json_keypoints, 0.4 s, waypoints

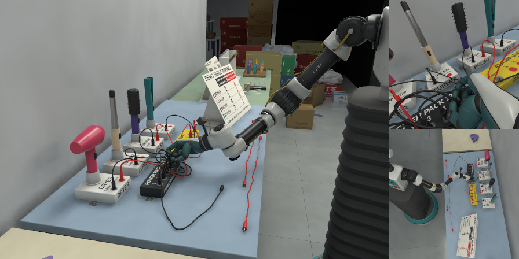R 421 -680 850, 72 -35 -60, -42 -91 2, 0, tips 19 35 106, 21 56 109, 6 45 63, -11 44 55, -22 42 51. Base. Camera 1298 6 1379, -79 -51 -34, -55 84 0
{"arm": {"points": [334.1, -638.6, 921.4, 425.0, -670.9, 849.4, 416.5, -689.2, 849.7], "thumb": [18.7, 35.3, 106.1], "index": [20.9, 55.7, 108.7], "middle": [6.1, 45.2, 62.8], "ring": [-10.5, 43.6, 55.3], "little": [-21.9, 41.7, 50.8]}, "base": [0.0, 0.0, 0.000]}

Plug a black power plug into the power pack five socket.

{"arm": {"points": [333.0, -638.4, 918.7, 423.7, -670.8, 846.3, 414.8, -689.8, 846.7], "thumb": [20.3, 53.4, 96.1], "index": [22.6, 38.8, 96.6], "middle": [6.1, 45.2, 62.9], "ring": [-9.7, 43.0, 55.7], "little": [-21.7, 42.1, 50.5]}, "base": [0.0, 0.1, 0.000]}
